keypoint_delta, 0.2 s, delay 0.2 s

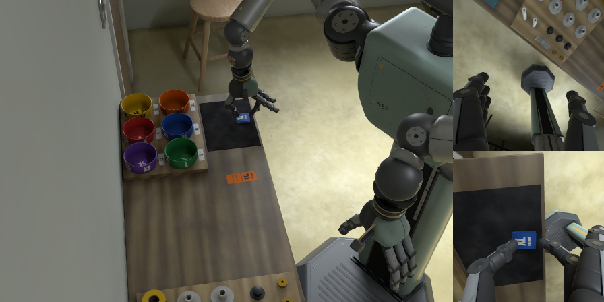R 62 1322 1367, 8 100 0, 99 -8 14, 34, tips 0 -27 145, 23 99 132, 0 25 146, -23 100 131. L 292 989 623, 0 100 0, -65 0 76, 126, tips 0 76 145, 23 -74 147, 0 -74 147, -23 -74 147. Base. Camera 2172, 0 74 67, 100 0 0

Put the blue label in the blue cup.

R506508499495499501504499501t500501501i500504496m500500500r500502498 L500500500500500500500500500 B500500500
